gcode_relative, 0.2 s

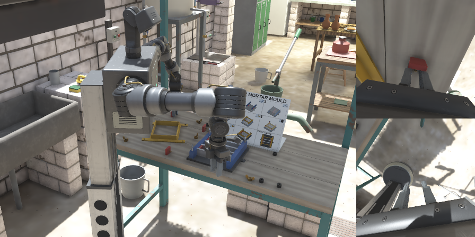R 401 -200 1072, 0 0 -100, 53 -85 0, 32. L 186 747 882, 0 0 -100, 50 87 0, 18. Base. Camera 296 -1504 1933, -4 90 -43, 100 4 1

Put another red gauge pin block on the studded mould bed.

T2 G91 G1 X-0.1 Y0.3 Z-0.5 A0.0 B0.0 C0.0 S0.0
